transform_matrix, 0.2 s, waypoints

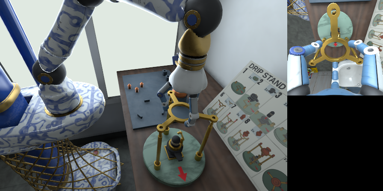R 479 -287 245, 0 -1 -100, 86 -51 0, 74, tips 0 -44 146, 39 23 146, -38 22 146. Base. Camera 311 -585 574, 14 75 -64, 98 -19 -1
matrix: 0.510 0.860 0.000 0.479 0.860 -0.510 -0.007 -0.287 -0.006 0.004 -1.000 0.245; gripper: 0.074; thumb: 0.000 -0.044 0.146; index: 0.039 0.023 0.146; middle: -0.038 0.022 0.146
base: 0.000 0.000 0.000

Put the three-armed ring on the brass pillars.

matrix: 0.517 0.856 0.012 0.478 0.856 -0.517 -0.007 -0.288 0.000 0.014 -1.000 0.241; gripper: 0.059; thumb: 0.000 -0.027 0.142; index: 0.016 0.010 0.140; middle: -0.016 0.009 0.140
